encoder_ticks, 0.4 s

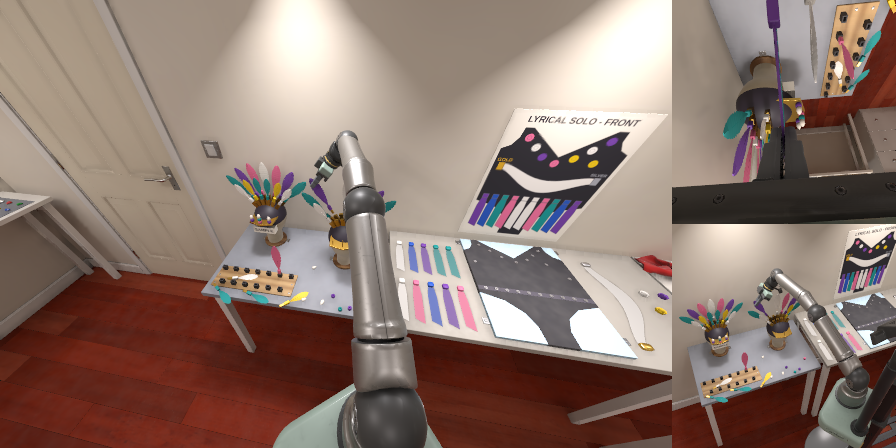R joints 24 59 2 33 34 81 100, 767 -174 412, 35 48 -81, -80 59 0, 2. Torso joints 594. Base. Head -27 40. Camera 9 111 875, 68 -35 -64, -45 -89 0
2320,2722,2071,2420,2435,2964,3186,2,594,0,0,2048,1740,2503

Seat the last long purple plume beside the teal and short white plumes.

2323,2719,2071,2434,2435,2956,3177,0,594,0,0,2048,1740,2503
